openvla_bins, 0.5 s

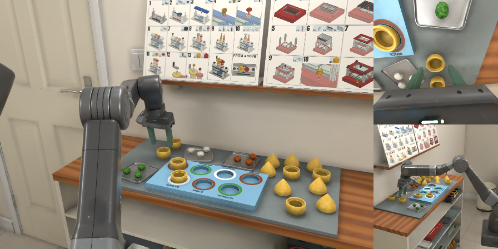R -92 64 1223, 12 85 52, -91 -12 40, 58. Base. Camera 1385, -4 -94 -35

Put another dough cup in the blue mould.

132 152 141 129 128 127 121 128 128 128
